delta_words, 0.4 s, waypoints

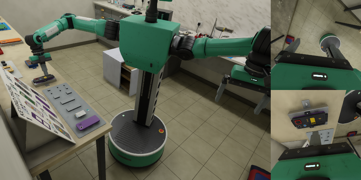R -519 586 927, 24 94 -25, 72 0 69, 0. L 366 330 423, 0 100 0, -90 0 43, 110. Base. Camera 1521, 5 58 81, 100 -9 0

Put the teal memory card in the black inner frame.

R right 123 near 94 tipaway 6 ccw 2 tipleft 6 open 1 L down 1 near 1 B500500500
